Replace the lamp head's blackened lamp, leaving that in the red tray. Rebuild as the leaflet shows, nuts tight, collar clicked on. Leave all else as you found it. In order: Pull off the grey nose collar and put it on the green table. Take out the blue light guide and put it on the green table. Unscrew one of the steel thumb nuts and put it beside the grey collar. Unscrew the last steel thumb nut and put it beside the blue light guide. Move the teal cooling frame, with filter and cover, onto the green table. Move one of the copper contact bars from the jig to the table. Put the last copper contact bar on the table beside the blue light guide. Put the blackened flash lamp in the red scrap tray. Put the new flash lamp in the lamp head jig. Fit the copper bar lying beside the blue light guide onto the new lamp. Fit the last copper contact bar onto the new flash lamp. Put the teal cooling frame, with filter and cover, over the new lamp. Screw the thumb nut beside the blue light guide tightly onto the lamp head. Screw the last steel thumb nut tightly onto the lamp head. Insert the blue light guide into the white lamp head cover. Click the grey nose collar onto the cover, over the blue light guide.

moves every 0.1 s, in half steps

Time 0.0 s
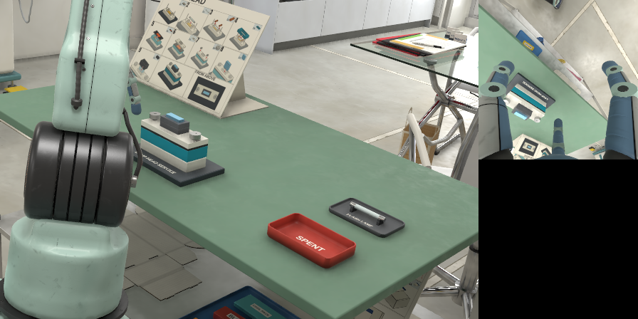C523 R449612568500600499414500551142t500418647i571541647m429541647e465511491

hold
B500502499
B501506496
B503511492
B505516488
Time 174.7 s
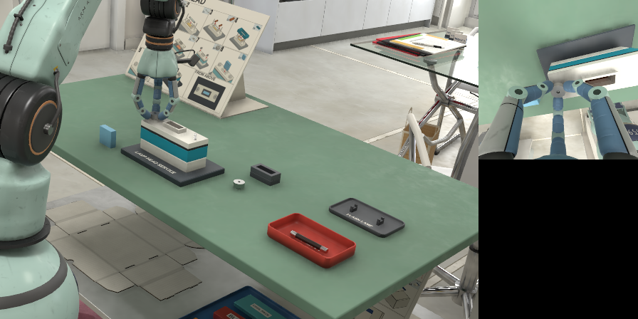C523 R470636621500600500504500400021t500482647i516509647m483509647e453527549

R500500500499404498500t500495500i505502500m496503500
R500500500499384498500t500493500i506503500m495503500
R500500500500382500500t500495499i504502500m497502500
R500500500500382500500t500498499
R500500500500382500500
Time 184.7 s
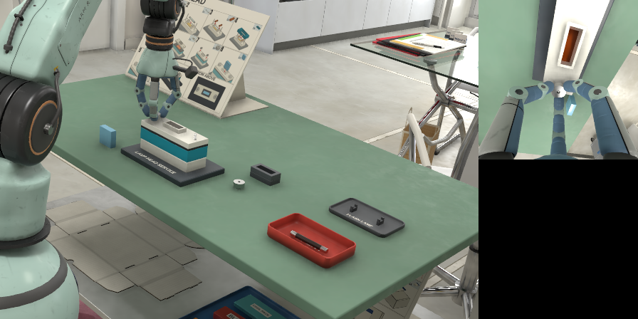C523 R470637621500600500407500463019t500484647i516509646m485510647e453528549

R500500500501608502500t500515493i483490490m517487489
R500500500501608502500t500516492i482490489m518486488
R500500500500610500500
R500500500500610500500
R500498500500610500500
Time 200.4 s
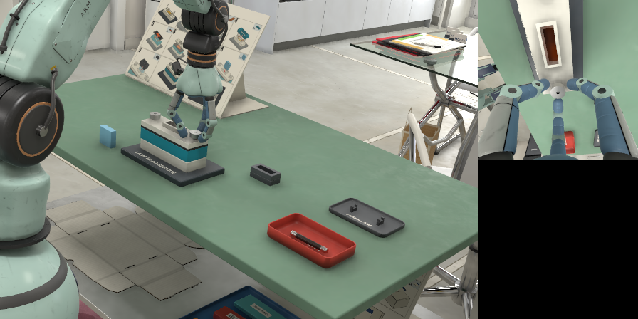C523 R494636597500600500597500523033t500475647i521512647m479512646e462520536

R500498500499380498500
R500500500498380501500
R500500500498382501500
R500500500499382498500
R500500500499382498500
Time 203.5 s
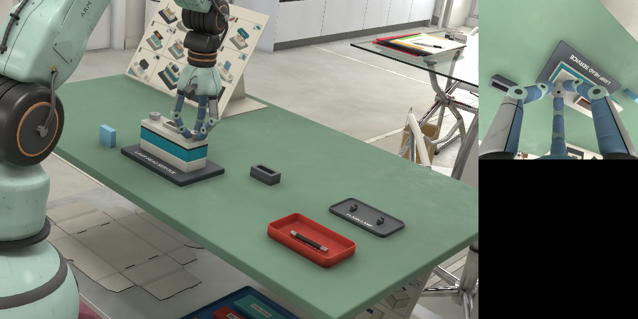C523 R494636597500600500425500567019t500483646i516508646m485509646e462520536

R500498500500620500500i486495494m510494495
R500498500500620500500
R500500500500618500500
R501500502502620499500
R501498502503620500500
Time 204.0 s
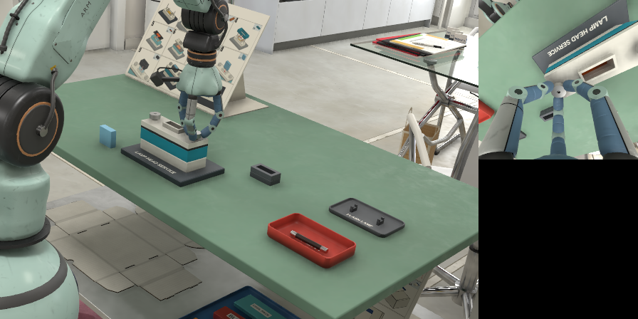C523 R494636597500600499538500593019t500483646i516508647m485509646e462520536

R501498502501620502500
R501500502500620500500
R501500502500618500500
R501498502502618499500
R503498500502622499500
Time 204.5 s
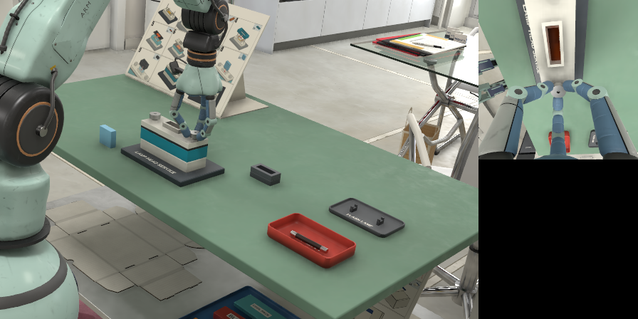C523 R494636597500600499600500506019t500483647i515508647m484508646e462520536

R503500500502620499500
R503500500501618502500
R503498500501620502500
R502498499500620500500
R502500499500620500500
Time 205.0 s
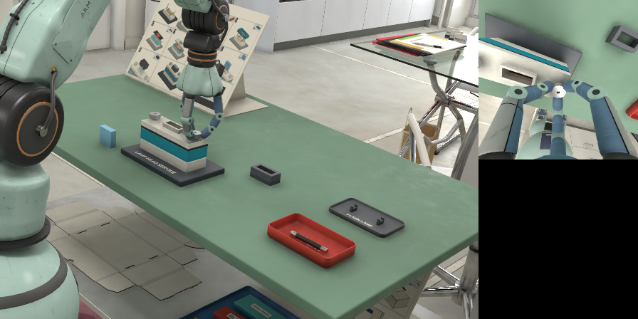C523 R494636597500600500558500419019t500483647i515508647m484508646e462520536

R502500499500618500500
R502498499500610500500
R502498499500572500500
hold
hold
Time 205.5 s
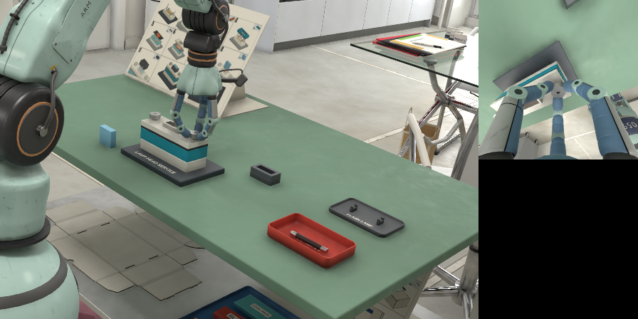C523 R494636597500600500475500403019t500483647i515508647m484508646e462520536

hold
Rt500505498i494497497m506497498
R500500500500488500500t500499500i499500500m501500500
R500500500499446498500t500498500i502501500m498501500
R500500500499404498500t500496500i504502500m497502500
R500500500500386500500t500494500i506503500m495504500
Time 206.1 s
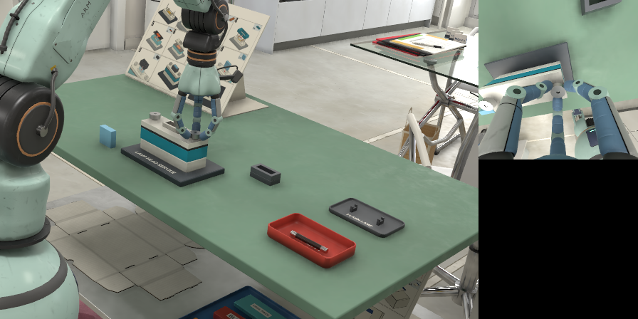C523 R494636597500600499512499401024t500480647i517510647m482509647e462520536

R500500500500380500500i506503500m496503500
R500500500500382500500i503502500m498502500
R500500500500380500500
R500500500500382500500
R500500500500382500500
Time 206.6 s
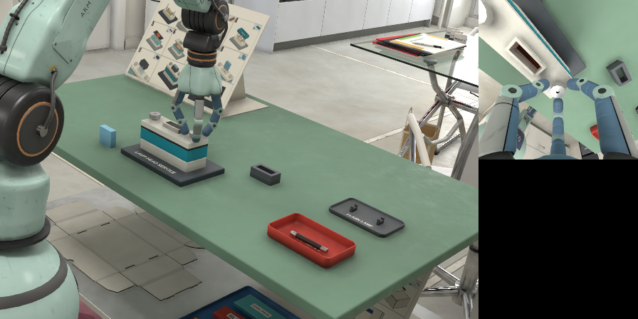C523 R494636597500600500595500468034t500475647i522512647m478512647e462520536

R500500500499380498500
R500500500499382498500
R500500500498380501500
R500500500498380501500
R500500500500384500500
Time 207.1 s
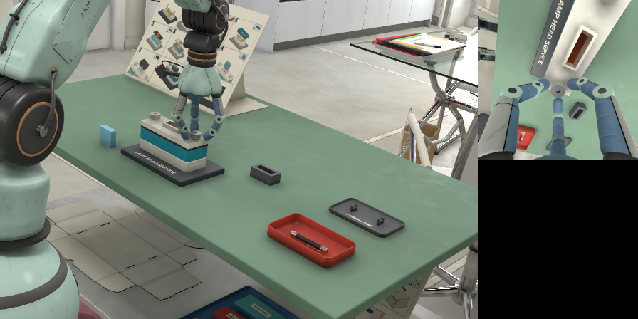C523 R494636597500600500570500571034t500475647i522512647m478512647e462520536

R500500500500380500500
R500500500499380498500
R500500500499384498500
R500500500500384500500
R500500500500382500500
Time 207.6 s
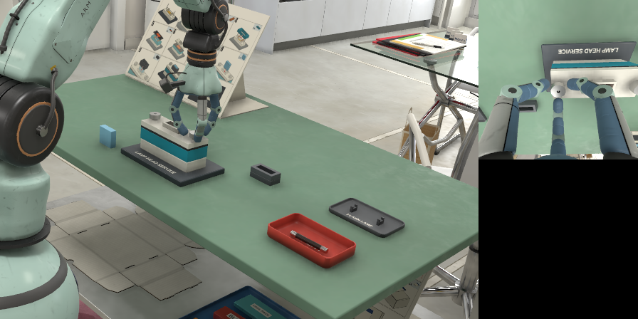C523 R494636597500600500467500594034t500475647i522512647m478512647e462520536

R500500500499382498500
R500500500499380498500
R500500500500382500500
R500500500500380500500
R500500500499380498500
